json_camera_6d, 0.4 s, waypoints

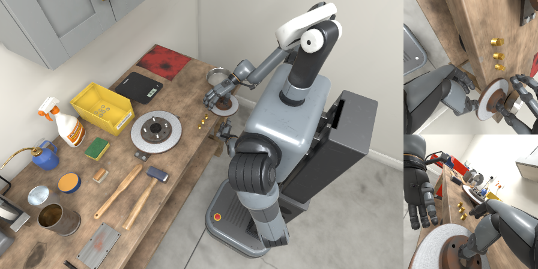R 76 -149 1176, -29 66 69, -80 22 -55, 90, tips 19 -6 123, 28 100 126, 6 102 125, -18 102 121. L 122 -58 1163, 16 -83 54, 36 -45 -81, 26, tips 17 -26 123, 25 -68 125, 6 -68 124, -14 -68 121. Camera 1827, 0 -54 -84
{"right": {"position": [0.076, -0.149, 1.176], "rotation": [0.519, 0.715, -0.469, -0.804, 0.223, -0.551], "gripper": 0.090, "thumb": [0.019, -0.006, 0.123], "index": [0.028, 0.100, 0.126], "middle": [0.006, 0.102, 0.125], "ring": [-0.018, 0.102, 0.121]}, "left": {"position": [0.122, -0.058, 1.163], "rotation": [-0.917, -0.325, -0.230, 0.365, -0.455, -0.813], "gripper": 0.026, "thumb": [0.017, -0.026, 0.123], "index": [0.025, -0.068, 0.125], "middle": [0.006, -0.068, 0.124], "ring": [-0.014, -0.068, 0.121]}}

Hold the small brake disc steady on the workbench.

{"right": {"position": [0.076, -0.150, 1.174], "rotation": [0.516, 0.716, -0.471, -0.806, 0.219, -0.550], "gripper": 0.089, "thumb": [0.021, -0.004, 0.123], "index": [0.028, 0.102, 0.125], "middle": [0.006, 0.102, 0.125], "ring": [-0.018, 0.102, 0.121]}, "left": {"position": [0.123, -0.090, 1.178], "rotation": [-0.917, -0.325, -0.231, 0.365, -0.454, -0.813], "gripper": 0.026, "thumb": [0.017, -0.025, 0.123], "index": [0.025, -0.068, 0.125], "middle": [0.006, -0.068, 0.124], "ring": [-0.015, -0.068, 0.121]}}
